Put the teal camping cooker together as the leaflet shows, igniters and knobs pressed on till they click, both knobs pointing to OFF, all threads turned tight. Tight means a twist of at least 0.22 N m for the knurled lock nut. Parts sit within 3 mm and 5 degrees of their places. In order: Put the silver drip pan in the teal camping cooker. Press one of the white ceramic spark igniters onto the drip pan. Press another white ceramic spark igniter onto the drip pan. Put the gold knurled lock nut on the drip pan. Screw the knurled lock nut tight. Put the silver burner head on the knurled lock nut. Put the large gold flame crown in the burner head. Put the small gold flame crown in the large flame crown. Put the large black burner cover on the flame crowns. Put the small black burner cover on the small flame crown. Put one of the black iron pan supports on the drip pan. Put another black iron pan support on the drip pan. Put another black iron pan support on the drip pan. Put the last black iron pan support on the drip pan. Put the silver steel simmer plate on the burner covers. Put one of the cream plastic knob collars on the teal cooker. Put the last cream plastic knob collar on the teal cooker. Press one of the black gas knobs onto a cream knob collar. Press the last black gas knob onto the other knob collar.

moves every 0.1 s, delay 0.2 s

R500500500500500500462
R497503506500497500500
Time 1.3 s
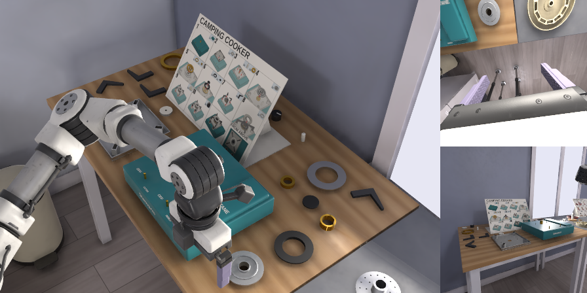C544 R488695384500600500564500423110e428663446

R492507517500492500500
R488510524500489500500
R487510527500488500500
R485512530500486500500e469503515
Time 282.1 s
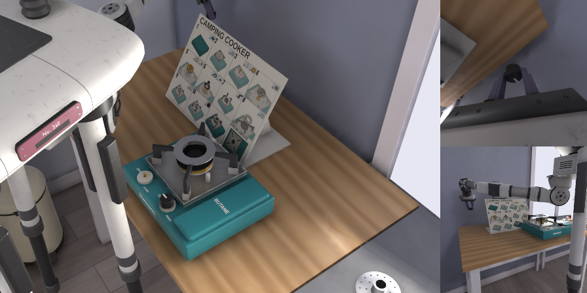C544 R487725651535594503489501599033e422685572

B447502527
B440501530
B437501532
B437501532
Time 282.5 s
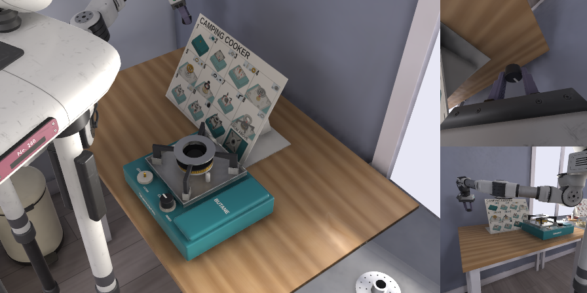C544 R464724643535594506483500599033e407685562

B441501531
B449501527
B460501521
B472501514
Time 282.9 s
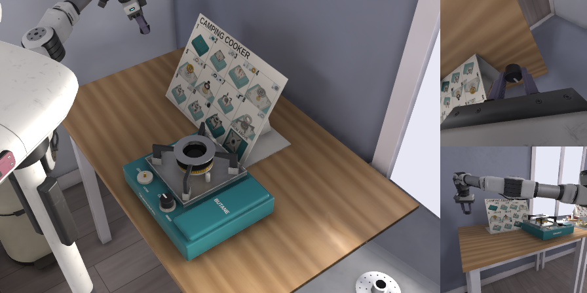C544 R431724627534593509474500597033e381685542

B487501507
hold
hold
hold
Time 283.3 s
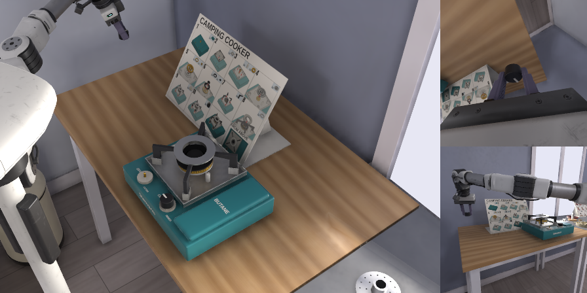C544 R418724620534593510471500596033e369685531

hold
hold
hold
R505500486500496500500
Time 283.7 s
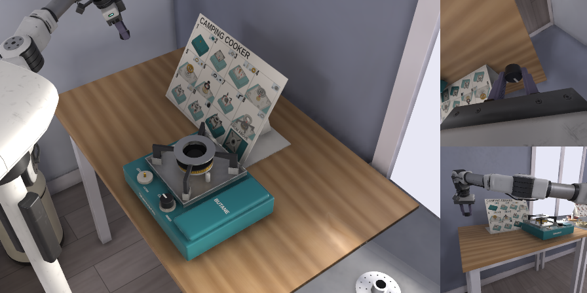C544 R419724621534594510471500596033e369685531

R510500470500491500500
R511500458500487500500
R510500453500485499500
R510499449500483499500
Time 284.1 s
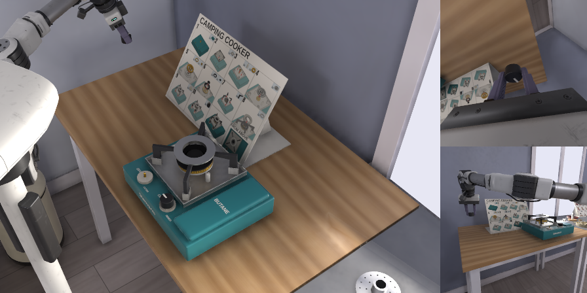C544 R422724611532594514461500592033e356686528

R510499446500482499500
R511499445500482500500
R511499445499482500500
R510499445499481500500
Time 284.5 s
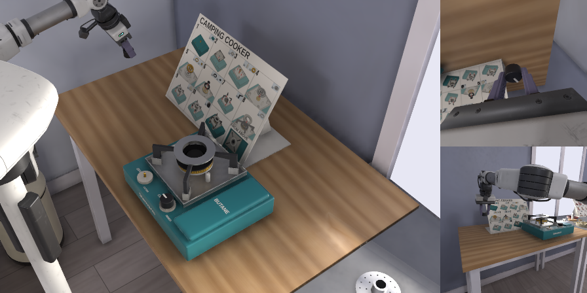C544 R426724589528593522439499579033e340683521

R510499445499481499500
R510500444500482500500
R510499444500482500500
R510499445500481500500
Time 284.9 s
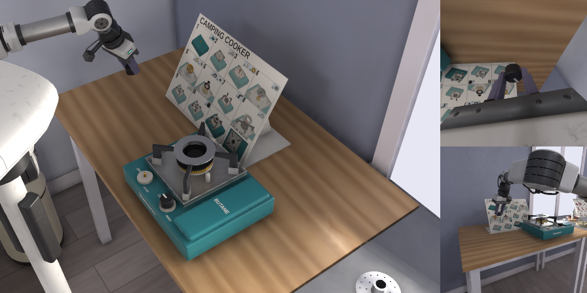C544 R430724569522593528422500563033e336678517

R510499445499481500500
R511500445499482500500
R510500444500482500500
R510500444500482500500
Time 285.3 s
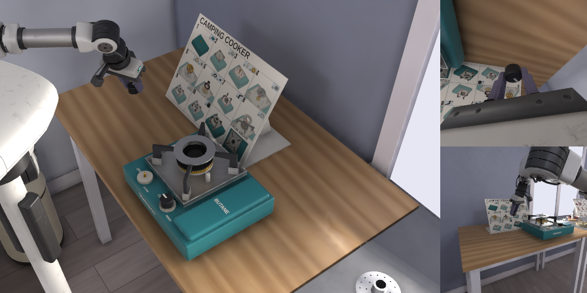C544 R436724543513594533407500537033e338668516

R510499444499482500500e531486510
R510499445499481500500e537499517
R510500445499481500500e544499517
R511501444500482500500
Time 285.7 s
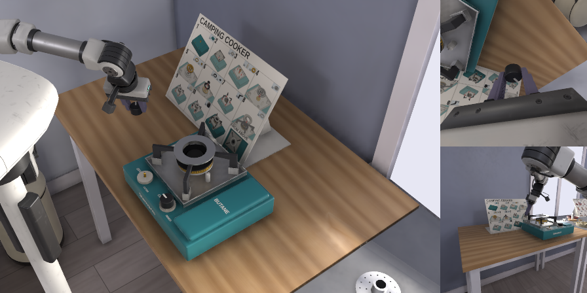C544 R440724520504594535401500512033e350663521

R510503444500482500500
R509510447499483500500e557487504
R508517453499484500500e557508509
R507523464499488500500e550517509
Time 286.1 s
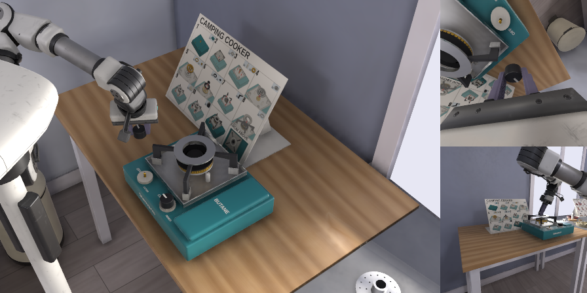C544 R444726497495593535401500486033e372657524

R505527475499492500500e538515506
R502527486499496500500
R501524493500498500500
R500515498
